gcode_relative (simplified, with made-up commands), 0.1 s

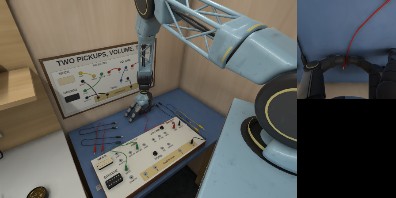R 655 -341 2, 1 0 -100, 39 92 0, 3, tips 0 -16 156, 30 121 160, 0 11 158, -30 121 160. Base. Camera 182 341 724, 44 -68 -59, -84 -55 2

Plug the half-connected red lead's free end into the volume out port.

G91 G1 X-0.3 Y0.4 Z-0.1 A0.0 B0.0 C0.0 S0.0
M100 (thumb) 0.0 -1.1 1.1
M100 (index) 0.0 -1.3 1.1
M100 (middle) 0.0 2.0 2.8
M100 (ring) 0.0 -0.9 0.4
